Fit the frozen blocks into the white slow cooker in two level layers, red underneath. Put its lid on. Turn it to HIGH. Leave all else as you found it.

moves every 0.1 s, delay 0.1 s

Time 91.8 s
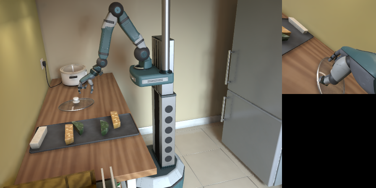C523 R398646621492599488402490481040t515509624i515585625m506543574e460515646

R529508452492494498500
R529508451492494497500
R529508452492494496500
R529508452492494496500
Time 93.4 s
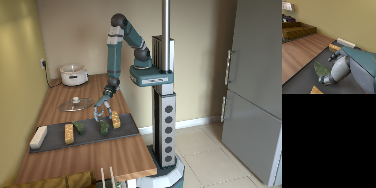C523 R441659544522585452409500459040t515509624i515585625m506543574e467531605

R501500499500500500500
hold
hold
R500503500
R500507501
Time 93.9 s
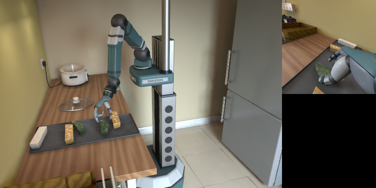C523 R441659544522585452409500459040t515509624i515585625m506543574e467531605

R500512501
R500517500
R500519500
R500517500499501500500
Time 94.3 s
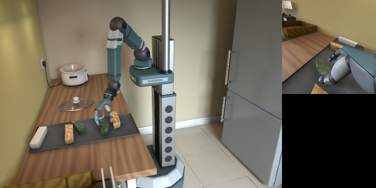C523 R441665544522585452409500458040t515509624i515585625m506543574e465535602

R500513500
R499510500500500500500
R499507500
R500503501
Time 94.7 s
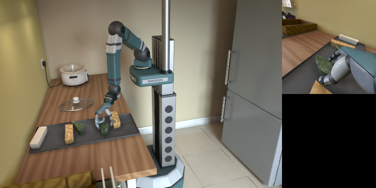C523 R441670544522585452409500459040t515509624i515585625m506543574e463541598

hold
hold
Rt500506500i500495500
hold
Ri500495500
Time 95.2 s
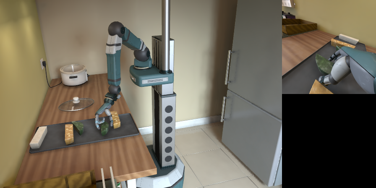C523 R441671544522585452409500459039t515510624i515584625m506543574e463541598

Rt500504500i500495500
Rt500503500i500495500
Rt500503500i500495500
Rt500503500i500495500
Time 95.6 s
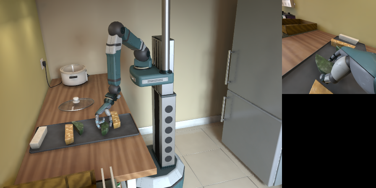C523 R441671544522585452409500459029t515516624i515577625m506543574e463541598

Rt500504500i499500500
Ri500496500
Rt501511499i501489498m500500497
Rt501516497i502481496
Rt501517497m500500497
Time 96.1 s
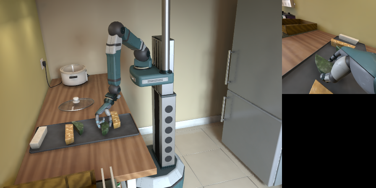C523 R441671544522585452409500459025t515518624i515574625m506543573e463541598

Rt501519496i502481496m500500497
Rm500500497
Rm500500497
Rm500500497
hold
Rm500500497
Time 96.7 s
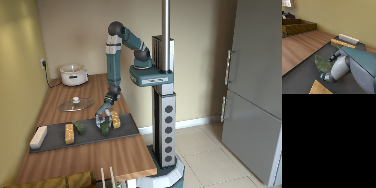C523 R441671544522585452409500459024t515519624i515574625m506543567e463541598

R500499499503497502500
R500497499506494503500
R500491499507493504500m500501498
R500483499506494504500
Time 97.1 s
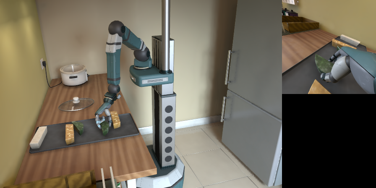C523 R441670544522588458411500454024t515519624i515574625m506543565e464540598

R499470501504497502500
R496460507
R488463520500504500500
R479473533500508499500
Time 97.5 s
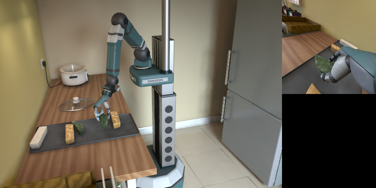C523 R440657546521591463413500451025t515519624i515574625m506544563e468529606

R474483541500511499500
R472490545500512499500
R471492547501513500500
R470492548501513500500
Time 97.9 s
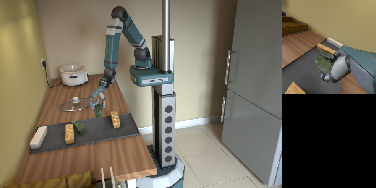C523 R430650564515590460406501466025t514519624i515574625m506544563e467521619

R470492548500514500500
R470493547500514500500
R469493548501515499500
R469493549501515499500
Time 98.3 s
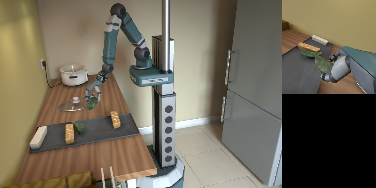C523 R418647584508590458401502486025t514519624i515574625m506544563e465517629

R470492549500515500500
R470492549500515500500
R470493549501515499500
R470493549501515499500
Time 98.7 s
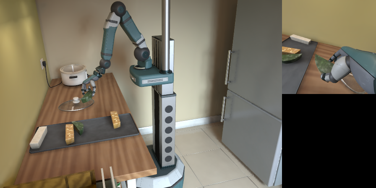C523 R407643604499590457400503508025t514519624i515574625m506544563e464514640

R471493549500515500500
R471493550500515500500
R472494551501514500500
R472494551501514500500
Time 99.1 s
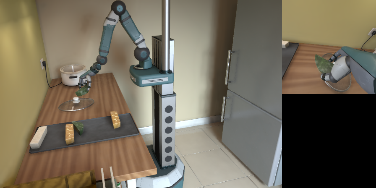C523 R395640624491590458405504530025t514519624i515574625m506544563e464513648

R472494551500514500500
R473494551500514500500
R474495551500513500500
R474495552500513499500
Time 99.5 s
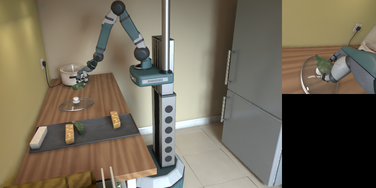C523 R385638645483590461412505548025t514519624i515574625m506544563e462513656

R474495552500512499500
R474495552500512500500
R475495553500511500500
R476495553500511500500
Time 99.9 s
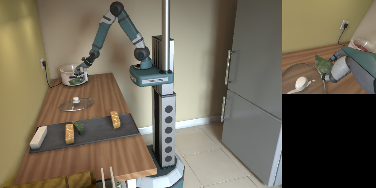C523 R375636666478590464422506563025t514519624i515574625m506544563e459514662

R476496553500511500500
R477497553500510500500
R477496553500509500500
R478496553500509500500
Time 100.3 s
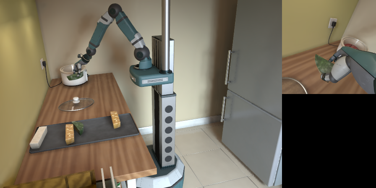C523 R365634688473590467433507574025t514519624i515574625m506544563e455517670

R479497553500509500500
R479497553500508500500
R479497552500508500500
R479497552500508500500
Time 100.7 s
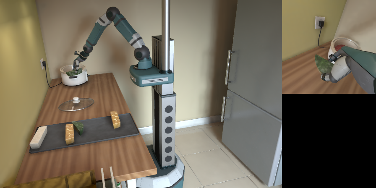C523 R357633708470591470442508581025t514519624i515574625m506544563e450523678

R479497552500507500500
R480497552500507500500
R480497552500507501500
R480496551500506501500
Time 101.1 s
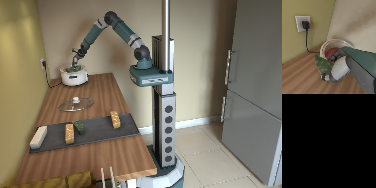C523 R348632733467590473452509587025t514519624i515574625m506544563e445530687

R481497547500505500500
R484497541500504500500
R489498530500503501500
R494498518500502501500
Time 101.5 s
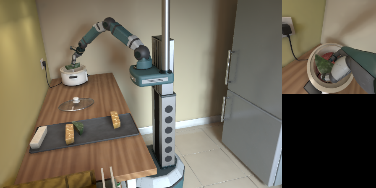C523 R341631752466591475458509590025t514519624i515574625m506544563e440541696

R498499508
hold
hold
Rt503518496m500501499
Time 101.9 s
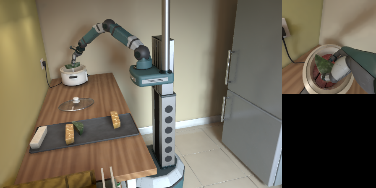C523 R340631755465590475460509591025t514519624i515574625m506544563e439544698

R500500500501500501500
R500503500502500503500
R500508500503500505500
R501517500504500506500
R501526500503500506500
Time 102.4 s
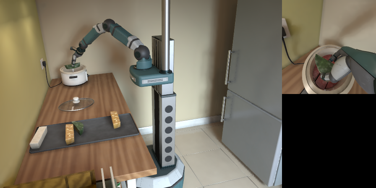C523 R339633755461590478459505591025t515520624i515574625m506545562e439544698

R500532500502500503500
R500532500
R500526499
R501520499
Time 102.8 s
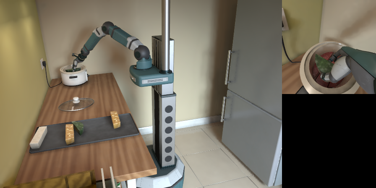C523 R339645755457588481459500591025t515520624i515574625m506545562e436549700

R501515500
R501511501
R500505501
R500501500t501513498i502486498
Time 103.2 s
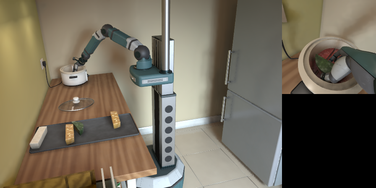C523 R339652755457588481459500591025t515520624i515574625m506545562e435554701

Rt500504500i500496500
Rt500499500i500501500
Rt500497500i500503500
Rt500496500i500505500
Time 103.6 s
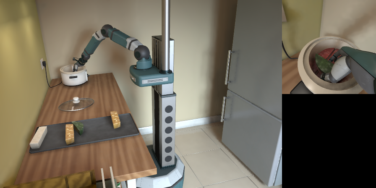C523 R339653755457588481459500591027t515519624i515575626m506545562e434554701

hold
Rt500496500
hold
Rt500495500
hold
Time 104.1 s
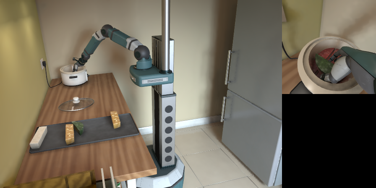C523 R339653755457588481459500591031t515516624i515580626m506545562e434554701

hold
Rt501494499
hold
R501500499t501493499
hold
R501499499
R501494499t500493500
R501488499
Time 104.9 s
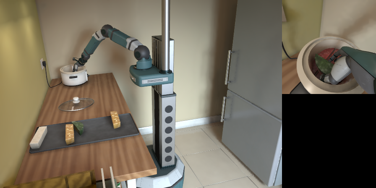C523 R339653755457588481459500591033t516515623i515580626m506545562e434554701

R500483503500501500500t500495501
R497483509t500500501i500498500m500498512
R493488518500502500500t500508500i501494499m500498511
R489497525500502500500t500515499i501488498m500499506
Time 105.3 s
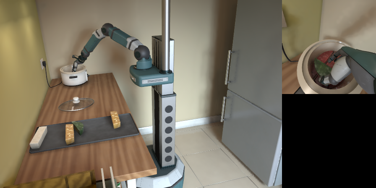C523 R339647757457588481460500592038t515509624i515580626m506544564e436552701

R488500528500503500500t500504500i500498500m500501503
R489502526t500498500i500505500m500500502
R493507519500502501500i499507501m500500502
R496513511m500500501
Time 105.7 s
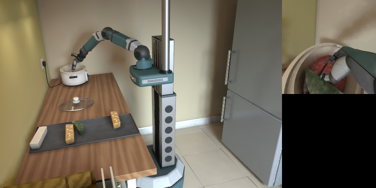C523 R334646768457588482463500593026t516518624i515575625m506544573e434560705

R499513501
R502510494501499500500
R504505489
R504501487500499500500
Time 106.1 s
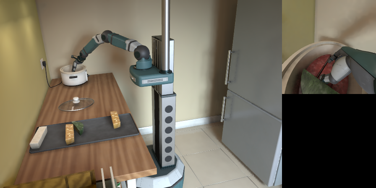C523 R334651769456588483463500593031t515515624i515578626m506543574e433565706

R503500488500499500500
R502500490500499500500t499499501
R501499494
hold
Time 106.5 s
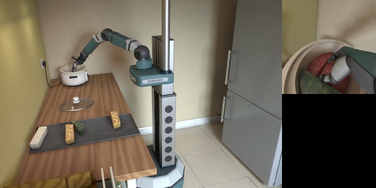C523 R335651764456588482462500592031t515515624i515578626m506544574e433561705

R500501499
Rt500497500
R500499500
R499494502t500496500
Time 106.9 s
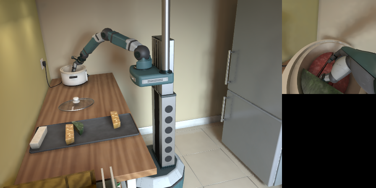C523 R335651764456588482462500592029t515517625i515578626m506544574e433561704

R499486504
R499472503t500498500
R501462499500499499500t500501500
R504462488502495496500
